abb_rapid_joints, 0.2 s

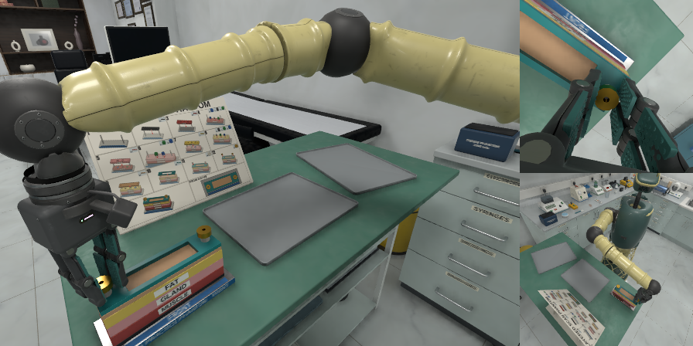R joints 105 -2 77 74 -72 -81 -112, 748 276 129, 1 0 -100, -8 100 -1, 23. Torso joints 625. Camera 404 385 431, 48 -75 -44, -85 -53 -2
MoveAbsJ [105.4,-2.1,76.5,74.1,-71.7,-81.3,-111.6], vmax, fine, tool0;
g_MoveTo 22.5;
Set_torso [625.1];

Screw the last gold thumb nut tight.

MoveAbsJ [107.0,-2.3,74.2,74.3,-69.2,-79.3,-85.2], vmax, fine, tool0;
g_MoveTo 12.1;
